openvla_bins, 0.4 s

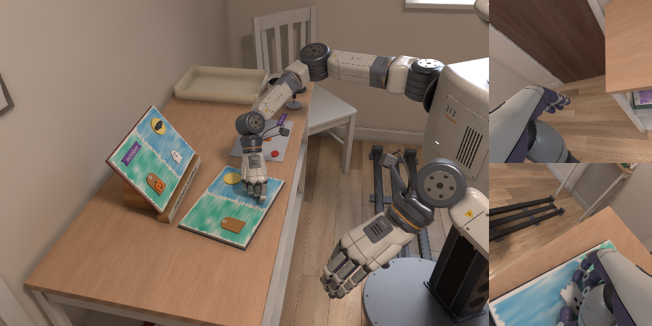R 49 99 1189, 4 79 61, 8 60 -79, 24, tips 16 20 107, 17 73 108, 6 45 62, -10 43 56, -22 42 51. L 202 196 697, 4 79 61, 96 -21 20, 96, tips 15 12 123, 21 -106 124, 4 -106 125, -13 -107 122, -28 -104 102. Base. Camera 813, -4 -79 -61

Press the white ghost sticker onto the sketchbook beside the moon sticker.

125 120 128 128 128 128 75 128 124 129 128 133 129 128 128 128 128 128 128 128 128 128 128 128 128 128 128 128 255 128 128 128 128 128 128 128 128 128 128 128 128 128 128 128 128 128 128
